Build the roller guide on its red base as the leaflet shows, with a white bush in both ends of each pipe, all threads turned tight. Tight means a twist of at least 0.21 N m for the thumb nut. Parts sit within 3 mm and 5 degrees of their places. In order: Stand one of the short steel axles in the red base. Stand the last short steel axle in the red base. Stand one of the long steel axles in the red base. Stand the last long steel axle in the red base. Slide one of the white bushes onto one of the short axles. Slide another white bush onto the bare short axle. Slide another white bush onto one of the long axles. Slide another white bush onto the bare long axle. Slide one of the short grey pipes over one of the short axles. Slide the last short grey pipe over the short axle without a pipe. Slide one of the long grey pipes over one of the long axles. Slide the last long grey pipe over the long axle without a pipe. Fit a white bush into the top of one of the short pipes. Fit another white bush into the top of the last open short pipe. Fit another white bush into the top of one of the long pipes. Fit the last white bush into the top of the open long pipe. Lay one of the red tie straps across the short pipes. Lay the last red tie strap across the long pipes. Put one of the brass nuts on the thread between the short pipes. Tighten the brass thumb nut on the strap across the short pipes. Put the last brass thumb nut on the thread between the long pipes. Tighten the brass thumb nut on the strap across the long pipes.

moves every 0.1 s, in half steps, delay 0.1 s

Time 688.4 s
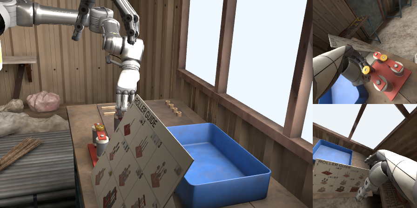C519 R472525430500600500600500492104t509490633i525612635m507613635r489613631e388513381 L475602512500600501496499600029t515471633i525425636m506426635r488454561e439533614

L496500500498412498500r501501506
L498498502498400496500m501500500r501501505e483592491
L498498500500392496500
L498498498500388498500r500501502
L498498498500388498500t500497500i501504500m500502500
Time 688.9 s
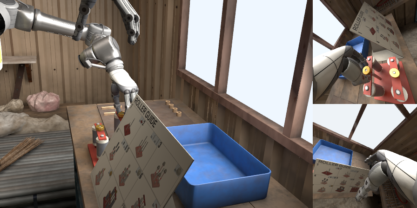C519 R472525430500600500600500492104t509490633i525612635m507613635r489613631e388513381 L474602512500600500421500562031t515473634i525425636m507426635r489456570e435553615

L498498500502388498500t501495500i501506500m500504500e510540401
L496498502502410498500i500506500m500504500
L498498502504452498500t500499500i500501500m500501501
Lt500495499i499502499m500501500
Lt501489497i499504498m500503498r500500497
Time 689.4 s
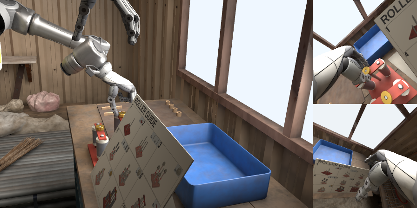C519 R472525430500600500600500492104t509490633i525612635m507613635r489613631e388513381 L474602511500600500401500484026t515471635i526430636m507429635r489457571e436563596

Lt501486496i499506498m500505497
L498498502500520500500t501487496r500500497
L498498502500564500500t501486497i499507499m499504499r500500497
L498498504500598500500t501487497r500500497e496462591
L498498504498610500500t501487497r500500497
